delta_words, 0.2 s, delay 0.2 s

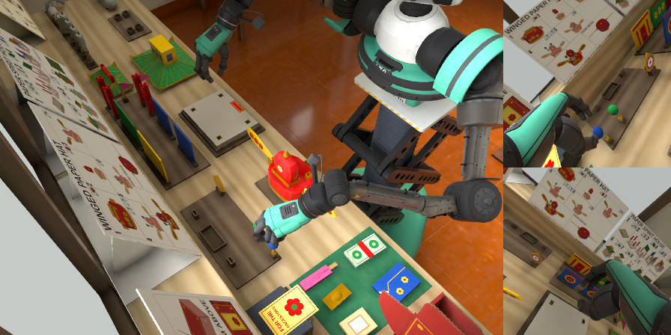R -145 794 952, -5 100 -3, -81 -6 -58, 22, tips 15 28 125, 24 65 125, 6 65 125, -10 40 66, -21 39 60. L 2 944 534, -17 99 -3, 97 17 17, 35, tips 15 -22 124, 23 -72 125, 6 -72 125, -10 -40 66, -21 -39 60. Base. Camera 1057, -4 79 62, 100 5 0

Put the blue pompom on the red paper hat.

R open 1t500501500i500500500r500500499l500500500 L right 1 down 32 near 2 tipleft 1 open 1t500500500i500499500r500500500l500500500 B500500500
